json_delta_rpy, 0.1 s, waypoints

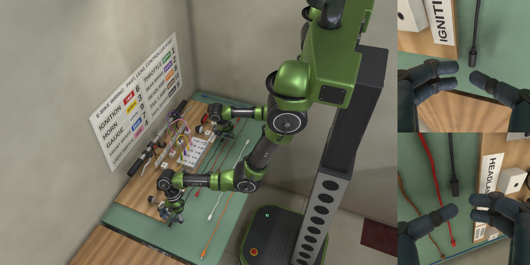R 478 -184 32, 30 -26 -92, 95 4 30, 13, tips 0 -15 130, 12 15 130, -12 15 131. L 502 402 32, 27 24 -93, -96 11 -25, 13, tips 0 15 130, 12 -14 131, -12 -14 131. Base. Camera -37 996 1390, 34 -61 -72, -90 -43 -7

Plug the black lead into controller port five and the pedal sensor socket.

{"right": {"position": {"x": -4.3, "y": 9.0, "z": -30.0}, "rotation": {"roll": -3.1, "pitch": 6.0, "yaw": -2.5}, "grip": 0.11, "thumb": {"thumb_x": 0.0, "thumb_y": 0.1, "thumb_z": 0.0}, "index": {"index_x": 0.0, "index_y": -0.3, "index_z": 0.3}, "middle": {"middle_x": 0.0, "middle_y": 0.1, "middle_z": 0.2}}, "left": {"position": {"x": -4.5, "y": -2.1, "z": -25.0}, "rotation": {"roll": -3.5, "pitch": -5.2, "yaw": -0.5}, "thumb": {"thumb_x": 0.0, "thumb_y": -0.1, "thumb_z": 0.1}, "index": {"index_x": 0.0, "index_y": 0.2, "index_z": -0.1}, "middle": {"middle_x": 0.0, "middle_y": 0.2, "middle_z": 0.1}}}
